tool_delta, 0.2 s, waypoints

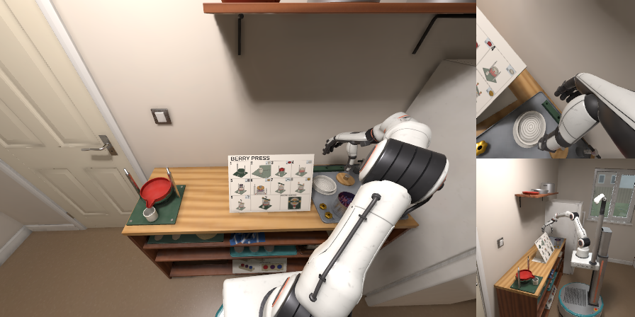R 503 558 637, -1 100 0, -37 0 93, 117, tips 21 -3 177, 30 136 178, 6 136 178, -17 137 173, -39 138 151. Base. Camera 775, 0 65 76, 100 0 0

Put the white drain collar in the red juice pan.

R493498553499499500501t500500500i500500500m500500500r500500500l500501500 B500500500
